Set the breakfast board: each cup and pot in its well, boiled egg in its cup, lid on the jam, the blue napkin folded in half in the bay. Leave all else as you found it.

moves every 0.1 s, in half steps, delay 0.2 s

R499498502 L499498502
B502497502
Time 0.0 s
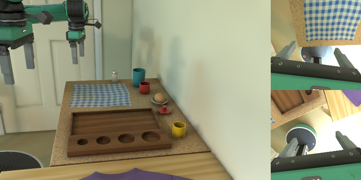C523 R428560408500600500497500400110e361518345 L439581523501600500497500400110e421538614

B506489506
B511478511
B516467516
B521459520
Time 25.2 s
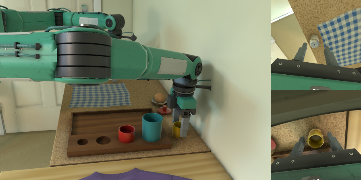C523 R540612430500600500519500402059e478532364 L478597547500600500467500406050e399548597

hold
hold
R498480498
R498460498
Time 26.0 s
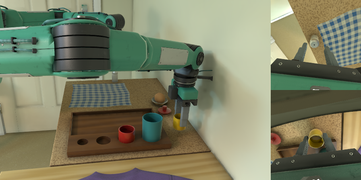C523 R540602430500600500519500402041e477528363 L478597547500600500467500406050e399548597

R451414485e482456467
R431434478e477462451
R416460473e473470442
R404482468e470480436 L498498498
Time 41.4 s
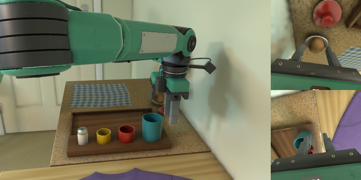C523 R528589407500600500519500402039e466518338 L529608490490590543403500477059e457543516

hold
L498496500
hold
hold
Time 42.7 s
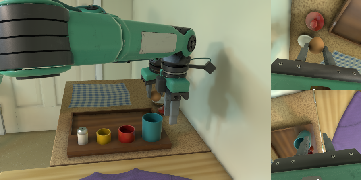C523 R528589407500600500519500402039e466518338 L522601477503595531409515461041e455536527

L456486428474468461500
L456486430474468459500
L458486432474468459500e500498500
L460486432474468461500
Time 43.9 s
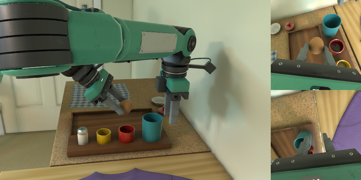C523 R528589407500600500519500402039e467518338 L493592430573568507489522403041e457539518

L463494450484478473500
L468502462487482479500
L477510475491488484500
L485512485493494490500
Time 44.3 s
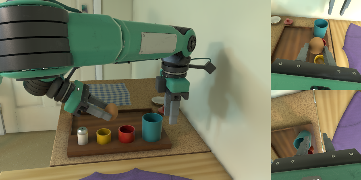C523 R528589407500600500519500402039e466519338 L484590417586549514513506401041e457545498

L492508494
hold
hold
hold
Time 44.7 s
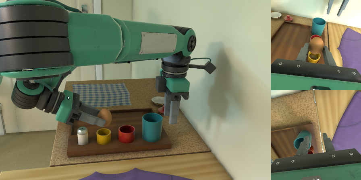C523 R528589407500600500519500402039e467519338 L481593413588543517519500402041e456549491

L496508498
L496518498500498500500
L496522498
L496522500e498508494
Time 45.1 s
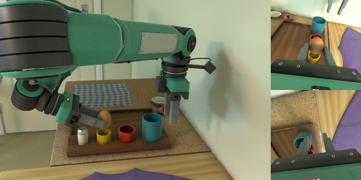C523 R528589407500600500519500402039e466519338 L481594412588544517519500402041e456549491

L496520502
L496518502
L498516500
L498508500
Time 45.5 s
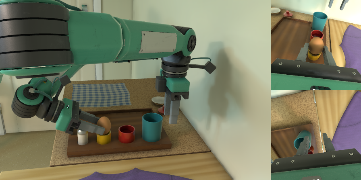C523 R528589407500600500519500402039e467518338 L480599412588544518520500402041e455552489

hold
hold
hold
L498498502500500500500
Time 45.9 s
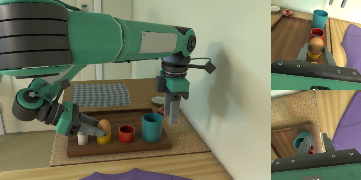C523 R528589407500600500519500402039e467518338 L480601412588543518520500402041e455553489

hold
hold
hold
L498498500500500500512
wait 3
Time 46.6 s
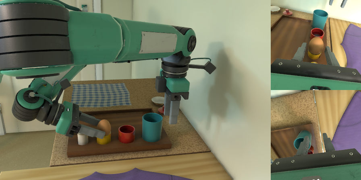C523 R528589407500600500519500402039e467518338 L480601412588543518520500402053e455553489

R498500508 L492494502
R499502522 L480482501500500502500
R498504542 L469470510498500506500
R500508564 L460460532497500512500
R503510582 L466464562497500520497e512470567
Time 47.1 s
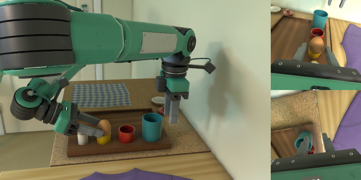C523 R528589409500600500519500402039e468519340 L479599412588544518520500402053e455553489

R503512594e531506580 L487482591496502528500e512430595
R504514598 L506498608494502532500
R502514598500500500500 L517508615492500535500e490412631
R502516598 L521514615492500537497e478420638
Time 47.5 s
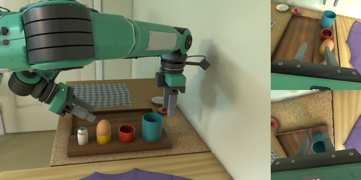C523 R529592426500600500519500402039e473520353 L473593425581557515518501402050e457545502

R502514596 L521510613494500536500e468476642
R504516596 L521514615494500538500e458504643
R504518594 L521514615494500536500e450508633
R501522582 L521512613494500534497e443514622
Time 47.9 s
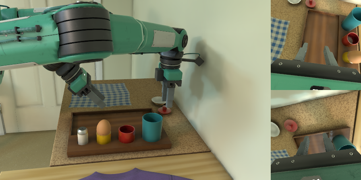C523 R530596447499600500519500402039e478522372 L477596449562577512518501402047e453533533

R500520564 L521510613492500535500e438510608
R501522544 L518512609492500537500e439508592
R500520526 L519510611494502536500
R499516512 L518510609494502534500
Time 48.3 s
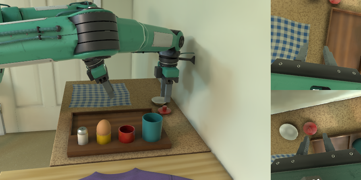C523 R531601466499600500519500402039e479527390 L482599475539592507517500401044e441535560

R498508504 L518512601494500532500
L515514587496500526497
L510516570497502520500e481510519
L507518554499500516500e489506511
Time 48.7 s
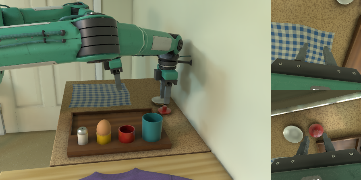C523 R531604470500600500519500402039e479530395 L487602499513599502516499401044e429538576

L504520532501500510500
L503516516500500506500
L502506504
hold
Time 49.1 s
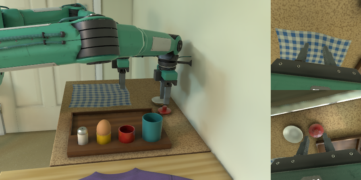C523 R531605470500600500519500402039e479531394 L489607512500600500516500401041e425540579

hold
L498498498
hold
hold
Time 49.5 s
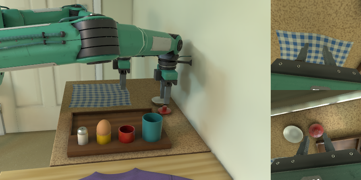C523 R532604470500600500519500402039e479531394 L489608512499600500516500401041e425540579

L498498496
hold
L500498496
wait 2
R500508498
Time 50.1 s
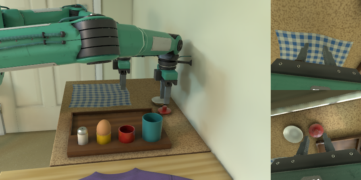C523 R532604470500600500519500402039e479531394 L489608512499600500516500401041e426540579

R502520496
R504528496
R502528498
R498522498
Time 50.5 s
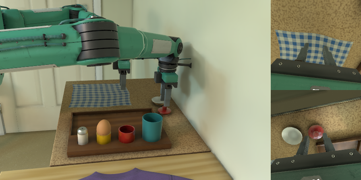C523 R532608470500600500519500402039e479532395 L489608512499600500516500401041e426540579

R498514498
R498506498
hold
R498498498500498500469
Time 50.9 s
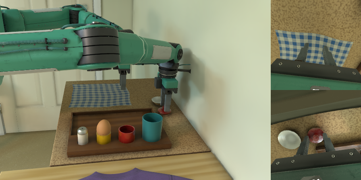C523 R532612470500600500519500402039e479535395 L489608512499600500516500401041e426540579

hold
hold
hold
hold
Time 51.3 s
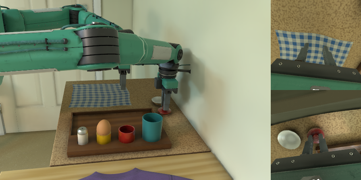C523 R532612470500600500520500402016e479535395 L489608512499600500516500401041e426540579

hold
R498482496
R496462492
R487440483
R480426471
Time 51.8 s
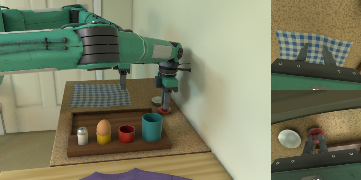C523 R532610469500600500520500402015e479535395 L489608512499600500516500401041e426540579

R469426454
R460434438
R454444427500502500500e487452415
R449454421
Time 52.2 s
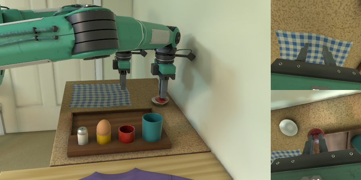C523 R527595462500600500520500402015e479525385 L489608512499600500516500401041e426540579

R447460419
R447462417
R447464417
R447466417
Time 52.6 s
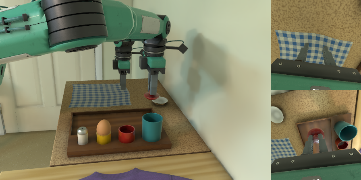C523 R516585445501600500519500402015e475516365 L489608512499600500516500401041e426540579

R445476415e463484418
R447492417e463494422
R456522428
R465548442
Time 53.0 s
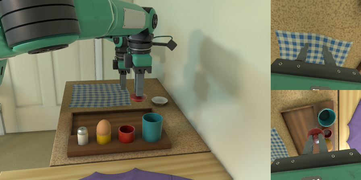C523 R505579426501600500519500402015e467511344 L489608512499600500516500401041e426540579

R478558465
R489556485 L498498500
R494544494498500500500
R496528498
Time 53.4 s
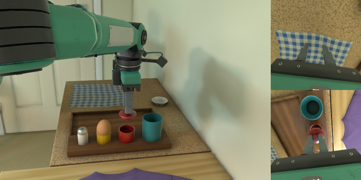C523 R498590416500600500519500402015e462516332 L489607512499600500516500401041e426540579

R498512500
hold
hold
hold
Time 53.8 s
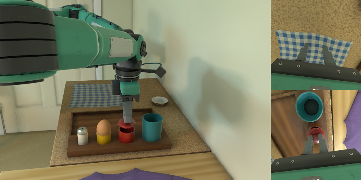C523 R498595415500600499519500402015e463519332 L489607512499600500516500401041e426540579

hold
hold
R498498502
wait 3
R498508500
R498518500502500500500e504506506
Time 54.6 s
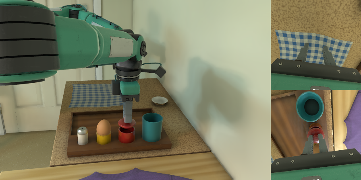C523 R498595416500600499519500402015e463519332 L489607512499600500516500401041e426540579

R498520500
R498516500
R498514500
R498508500
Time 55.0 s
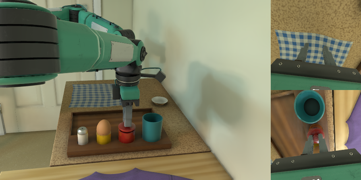C523 R498599416500600500519500402015e463520332 L489607512499600500516500401041e426540579

R498504500
R498502500
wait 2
R498498500
hold
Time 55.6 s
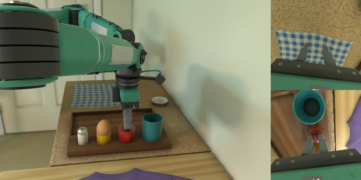C523 R498601416500600500519500402015e464521332 L489607512499600500516500401041e426540579

hold
hold
R498498500500500500514
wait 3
R498492500
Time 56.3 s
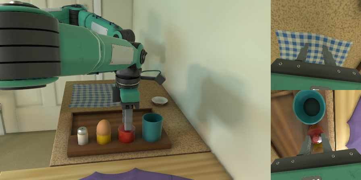C523 R498601416500600500519500402029e464521332 L489607512499600500516500401041e426540579

R494476504
R487464517
R470460540
R456466563500500500503
R445484581e526478565
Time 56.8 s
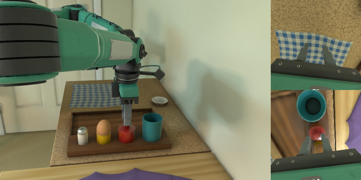C523 R497596417500600500519500402029e464519333 L489607512499600500516500401041e426540579

R435500594500502500500e531480578
R434510598e533490588
R431514596e532498594
R432514596e526498601
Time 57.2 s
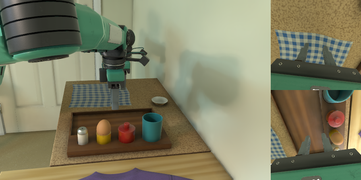C523 R485593435500600500518500402032e469514346 L489607512499600500516500401041e426540579

R434514596500500500503
R434514596500502500500
R434514596502502500503
R433514594
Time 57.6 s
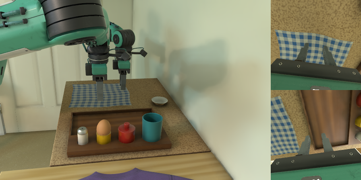C523 R470596457500600499518499402034e474513368 L489607512499600500516500401041e426540579

R433514594e496506610
R434514596
R435514592
R441518584502502500500
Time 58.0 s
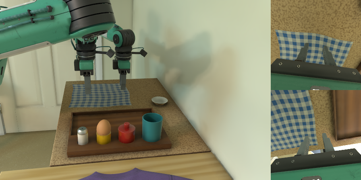C523 R456600478500600500517500401037e475514393 L489607512499600500516500401041e426540579

R450518571502502500503
R459520556
R468522542
R481522525
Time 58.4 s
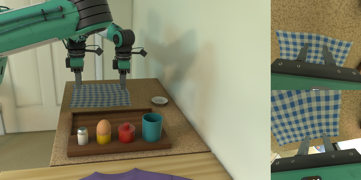C523 R443604498500600499516500401038e472517415 L489607512499600500516500401041e426540579

R491516511
R496508502
hold
hold
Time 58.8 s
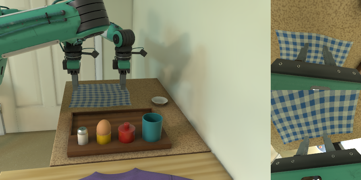C523 R439608504500600500516500401040e469521423 L489607512499600500516500401041e426540579

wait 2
R500498496
hold
R500498496
hold
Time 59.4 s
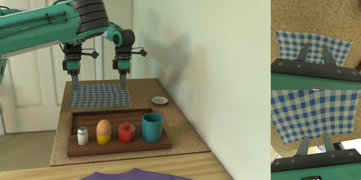C523 R439609504500600500516500401040e470521423 L489607512499600500516500401041e426540579

hold
R498512498 L498512500
R498524500e498510508 L498524502500500498500
R498528500 L500528502
R498526500500500498500 L498524500
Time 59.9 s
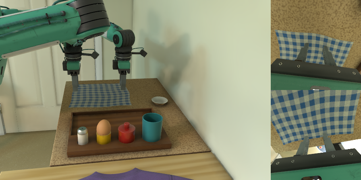C523 R439610504500600500516500401040e470522423 L489609512499600500516500401041e426541579

R500520498 L498518496
R500512498500500500500 L498512496
L500506498
L500504498502500500497
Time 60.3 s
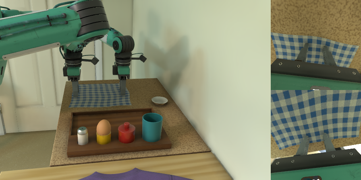C523 R439616504501600500516500401040e469524425 L489614512500600499516499401041e426544579

L500504498500500500496
hold
L498504500500500500503
hold
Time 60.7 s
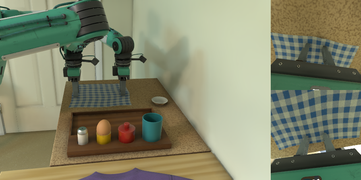C523 R439616504500600500516500401040e469525425 L489615512500600500516500401037e426544578

hold
R498504498500500500490 L498504500500500500490
R498504498500500500490 L498504500500500500490
R500504496498500500490 L498504500500500502490
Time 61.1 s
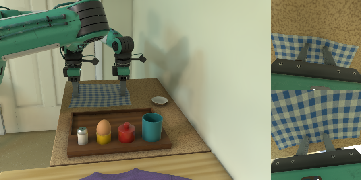C523 R439616504500600500516500401040e469525425 L489615512501600500516500401040e426544579

R500504496500500500490 L498504500500500502490
R500504496500500500490 L498504498500500500490
R500504496500500500490 L498504498500500500490
R500504498500500498490 L498504498500500500493
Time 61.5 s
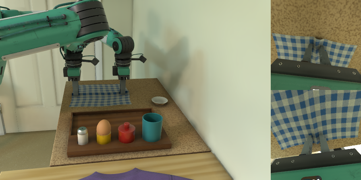C523 R439616505500600500516500401021e469525424 L489615512500600500516500401021e426544579

R498504498498500498494 L498504498500500502494
R498504498498500500495
L498504498500500500500
hold
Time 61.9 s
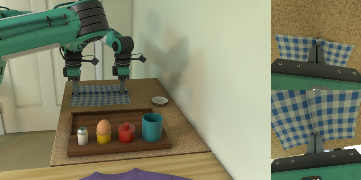C523 R439616504501600500516500401002e469525425 L489615512500600500516500401002e426544579

hold
hold
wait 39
R498484498 L498486498
R498464498 L498464498
